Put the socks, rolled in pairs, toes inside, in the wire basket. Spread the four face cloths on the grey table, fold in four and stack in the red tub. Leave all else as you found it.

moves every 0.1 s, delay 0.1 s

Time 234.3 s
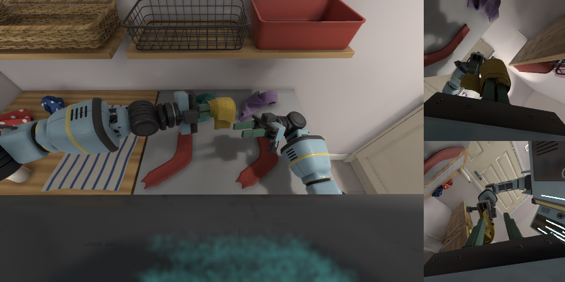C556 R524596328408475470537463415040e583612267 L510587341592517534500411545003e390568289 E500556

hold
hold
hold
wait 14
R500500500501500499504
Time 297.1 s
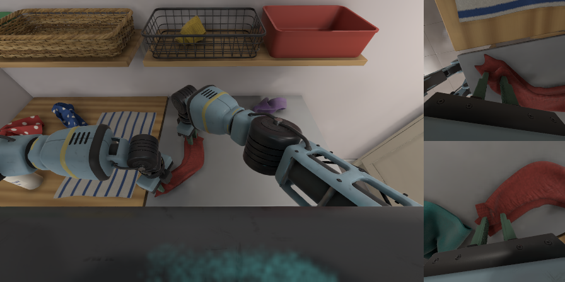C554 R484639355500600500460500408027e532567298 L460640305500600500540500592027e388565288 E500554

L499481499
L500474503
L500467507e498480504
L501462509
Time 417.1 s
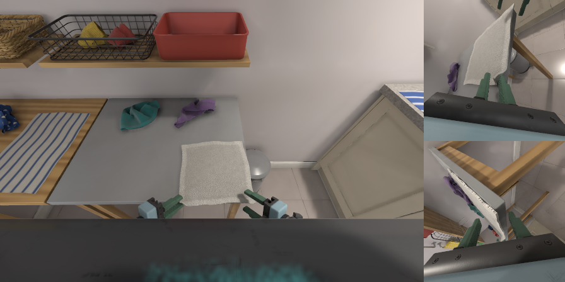C552 R533643298439543566500584445060e633591235 L477638296562543566500584445017e404611194 E500552

R500506500
R500505500 L500500500500500500495
R500503500
R500502500
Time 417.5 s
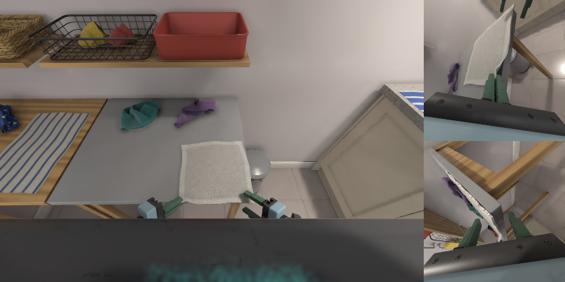C552 R533645298439543566500584445060e632592234 L477638296562543566500584445003e404611194 E500552

hold
hold
R500500500
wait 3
R500501500
hold
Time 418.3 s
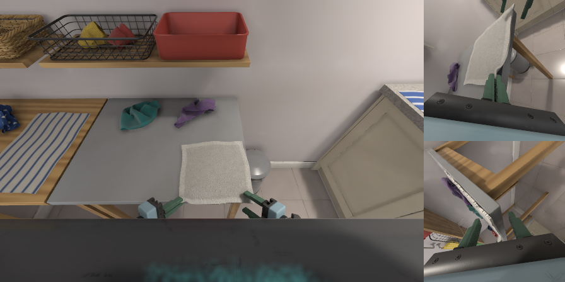C552 R533646298439543566500584445060e631593234 L477638296562543566500584445003e404611194 E500552

R500502500
R500503500
R500503500
R500503500
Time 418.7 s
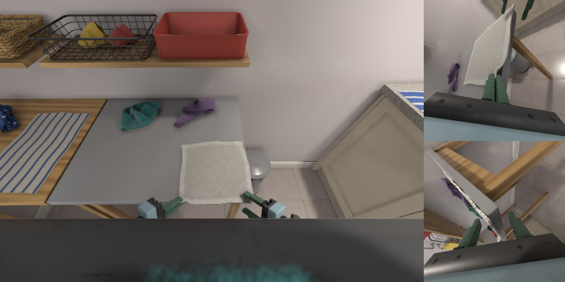C552 R533647298439543566500584445060e631593233 L477638296562543566500584445003e404611194 E500552

R500504500
R500504500
R501504500
R500503500
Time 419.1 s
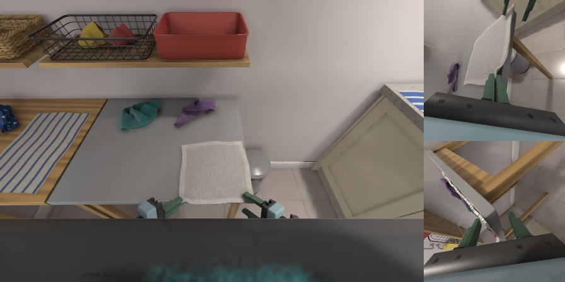C552 R533648298439543566500584445060e631594233 L477638296562543566500584445003e404611194 E500552

R500503500
R500503500
R500504500
R500500500
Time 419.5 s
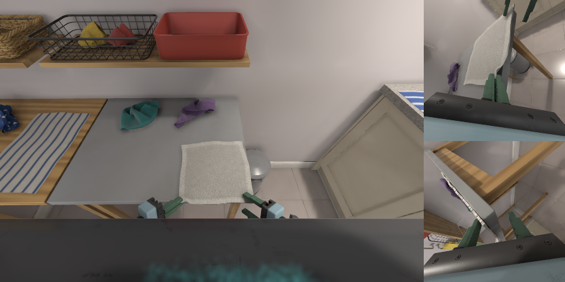C552 R533649299439543566500584446061e630595232 L477638296562543566500584445003e404611194 E500552

hold
hold
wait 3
R501500499 L501500500
R502500498 Le507502496
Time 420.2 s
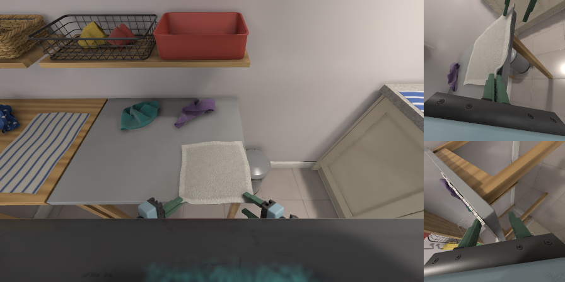C552 R533649298439543566500584445060e630594232 L477638296562543566500584445003e404611194 E500552

R503501496 L503500499
R504501495 L504500498e510502494
R505500494500500500500 L504500498
R506500494 L504500498
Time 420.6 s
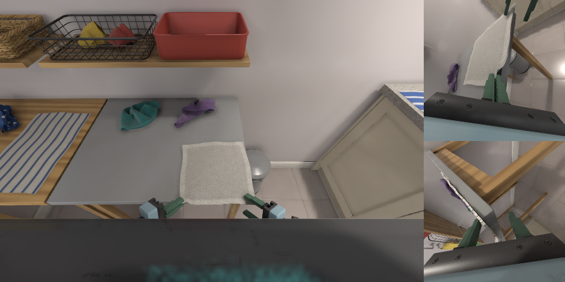C552 R534649297439543566500584445060e631594231 L479638296562543566500584445003e407611192 E500552

R505501494 L504500498
R505501495 L504499498
R504500496 L503500498
R503500497 L502500499
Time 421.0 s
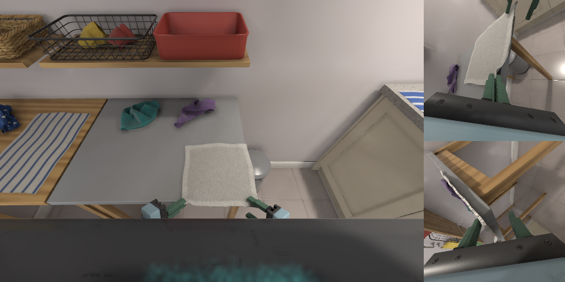C552 R536649294439543566500584446060e632592228 L480638295562543566500584445003e409612191 E500552

hold
R500501500
hold
hold
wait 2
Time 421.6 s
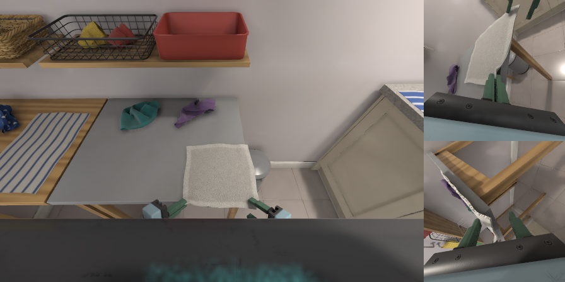C552 R537649294439543566500584446060e633592228 L481638295562543566500584445003e410612191 E500552

hold
R500500500500500500491
R500498501500500500483
R500499500
R501500500498500499489
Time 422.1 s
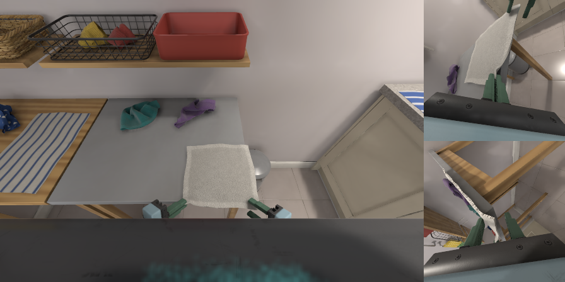C552 R537648294439542567500585447045e633592228 L481638295562543566500584445003e410612191 E500552

R501497502
R501498502498500500490
R500495503
R500495503499500500490
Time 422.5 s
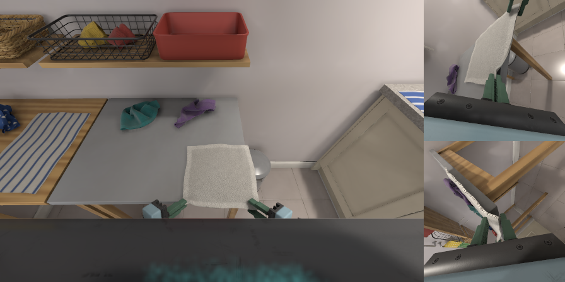C552 R537646295439542567500584446026e634590229 L481638294562543566500584445003e410612191 E500552

R500493504 L500500500
R500494503499500500491
R500493503
R500494503500500500495
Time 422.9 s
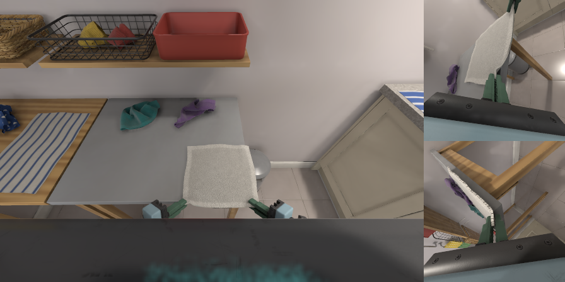C552 R537643296439543566499584445006e634589231 L481638294562543566500584445003e410612191 E500552

R500496502
R500498501
hold
hold
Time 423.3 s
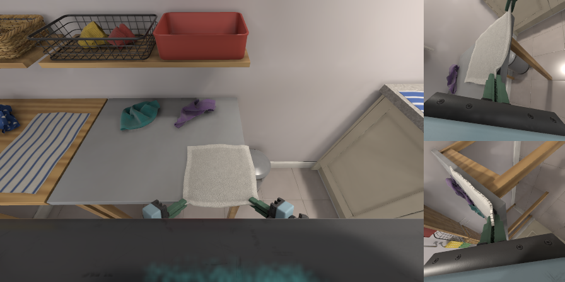C552 R537641297439543566500584445003e635588232 L481638294562543566500584445003e410612191 E500552

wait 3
R500498502498500500500 L500498502499500500500
R500495504496500500500 L500496504497500500500
R500492507494500499500 L500494508493500500500
R500490510491500499500 L500491511491500500500
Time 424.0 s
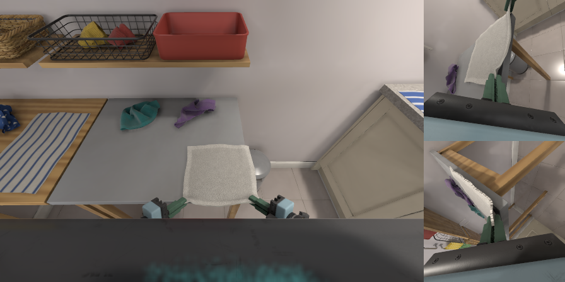C552 R537640299439546565499581442003e636587234 L481637296562545564500582442003e411613191 E500552

R500487512489499500500 L500489513489500500500
R500486513488499500500 L500488514487500500500
R500486513487500499500 L500488514487500500500
R500487513486500499500 L500488514488500500500
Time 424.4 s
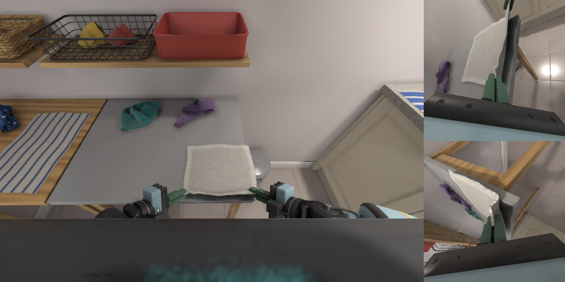C552 R537634304439556556500571430003e638580244 L481632302562556555500571429003e415618201 E500552

R500488512487500500500 L500489514488500500500
R500489512488500500500 L500490513488500500500
R500490512488500500500 L500489513488500500500e502505538
R500489512488499500500 L500488513488500500500e502503539
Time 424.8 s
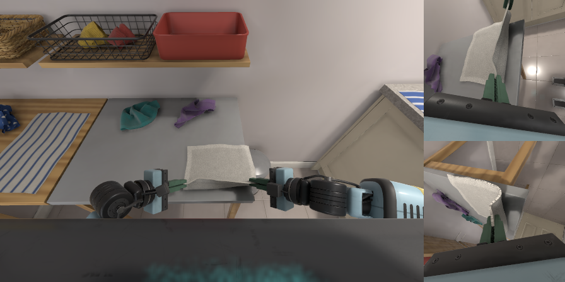C552 R537628310439565545500557418003e638572255 L481627308562565544500556417003e418623217 E500552

R500489512487500500500 L500489513488500500500e504501539
R500490512487500499500 L501489513488500500500
R500490513487500499500 L500489514488500499500
R500491513487500500500 L500491514488500499500
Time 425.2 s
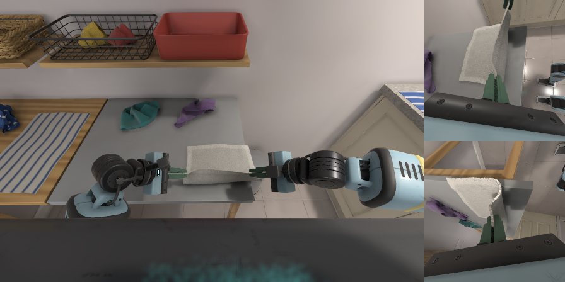C552 R537623316439573532500541409003e637564263 L481622314561572532500540408003e420623234 E500552

R499494513488500500500 L500493515488500500500
R500496513488500500500 L500495515488500500500e499491535
R500498514487500500500 L500497516488500500500e491488534
R500500516488500500500 L500499516488501500500e489486532
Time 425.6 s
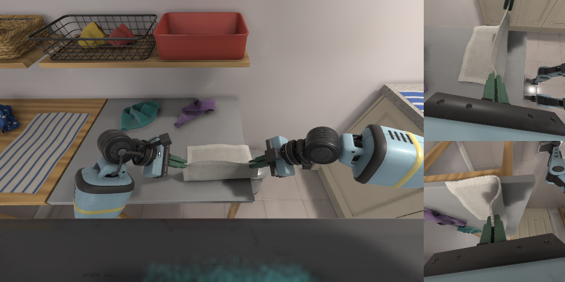C552 R537620322439577518500523403003e633560270 L481619320562577518500523403003e422621250 E500552

R500501516488500500500 L500501517489501500500e490485529
R500503516488500500500 L500503518489500500500e490484528
R499504517488500499500 L500504518489500500500e493485526
R499505518489501499500 L500504518489500500500e499486525
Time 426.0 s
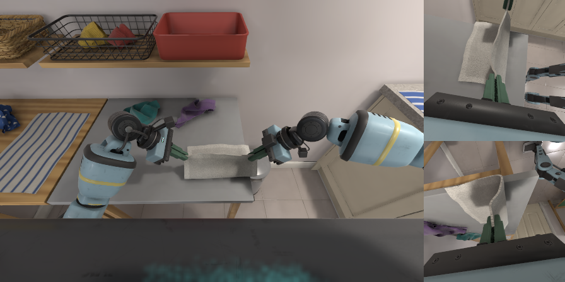C552 R537621329439579504500505400003e628560277 L481620328561579504499505400003e418614264 E500552

R500505518489501500500 L500505519489500500500e500485524
R501507517489500500500 L500506520489500500500e500483524
R500510518488500500500 L499509520488499500500e504484523
R499512519488500500500 L500512520488499500500
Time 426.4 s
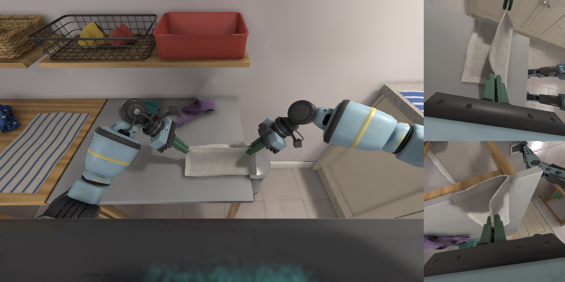C552 R537624337439578490500488401003e620563285 L481622337561578490499488401003e417607275 E500552

R500516518488500499500 L500516520489500500500
R500518518489500499500 L500518520490500500500
R500519516493501500500 L500519517493500500500
R500518513497501500500 L500518514497500500500
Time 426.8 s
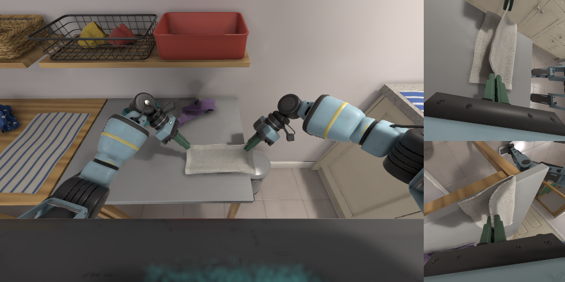C552 R537631345438575477500471404003e608567292 L481629345562575477500471404003e423600284 E500552

R500515510499500499500 L500515510
R500512507e486503506 L500512507
R500508504e493500503 L500508504
hold
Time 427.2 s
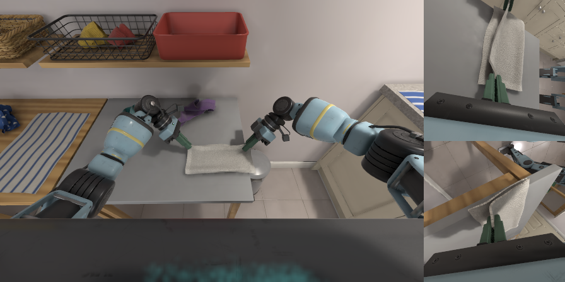C552 R537637349439575476500469405003e600571296 L481635349562575476500470405003e427597288 E500552

L500500500
L500499500499500500500
hold
L500500500
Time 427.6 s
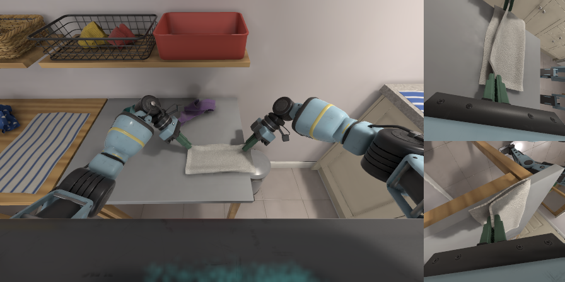C552 R537637349439575476499469405003e600571296 L481635350561575476500469405003e427597288 E500552

hold
R500501501 L500501501
R500503502 L500503503
R500505503499500501500 L500505505
R500506503 L500506505
